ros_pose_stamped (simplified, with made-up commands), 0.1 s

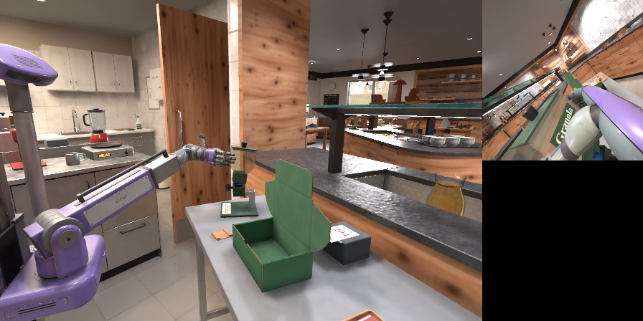R 709 136 266, 96 -25 -14, -24 -96 11, 93, tips 15 -12 121, 21 108 115, 4 107 123, -13 110 117, -29 100 99. Base. Camera 343 -913 482, 35 91 -21, 93 -36 -1
pose: {position: {x: 0.7087, y: 0.1365, z: 0.2657}, orientation: {x: 0.752, y: -0.055, z: 0.646, w: 0.122}}
gripper: {position: 0.0931}
thumb: {thumb_x: 0.0154, thumb_y: -0.0122, thumb_z: 0.1214}
index: {index_x: 0.0207, index_y: 0.1084, index_z: 0.1152}
middle: {middle_x: 0.0036, middle_y: 0.1073, middle_z: 0.1225}
ring: {ring_x: -0.0127, ring_y: 0.1096, ring_z: 0.1166}
little: {little_x: -0.0289, little_y: 0.1003, little_z: 0.0992}
base: {forward: 0.0000, left: 0.0000, turn_left: 0.000}

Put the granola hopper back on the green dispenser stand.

pose: {position: {x: 0.7076, y: 0.1355, z: 0.2616}, orientation: {x: 0.745, y: -0.056, z: 0.653, w: 0.128}}
gripper: {position: 0.0900}
thumb: {thumb_x: 0.0125, thumb_y: 0.0309, thumb_z: 0.1204}
index: {index_x: 0.0204, index_y: 0.0854, index_z: 0.1202}
middle: {middle_x: 0.0055, middle_y: 0.0830, middle_z: 0.1244}
ring: {ring_x: -0.0117, ring_y: 0.0960, ring_z: 0.1205}
little: {little_x: -0.0287, little_y: 0.0987, little_z: 0.1002}
base: {forward: 0.0001, left: 0.0001, turn_left: 0.000}
